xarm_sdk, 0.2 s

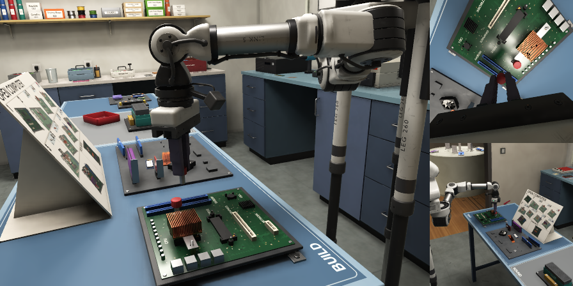R 742 263 108, 0 -1 -100, 53 85 -1, 17. Base. Camera 805 848 335, -21 -93 -30, -97 23 -5
arm.set_servo_cartesian([742.4, 263.3, 108.0, -179.6, 0.0, 147.8])
arm.set_gripper_position(134)
base.move(0.0, 0.0, 0.0)

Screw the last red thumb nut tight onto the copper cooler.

arm.set_servo_cartesian([745.6, 324.9, 107.2, -179.6, 0.0, 158.3])
arm.set_gripper_position(2)
base.move(0.1, 0.0, 0.0)
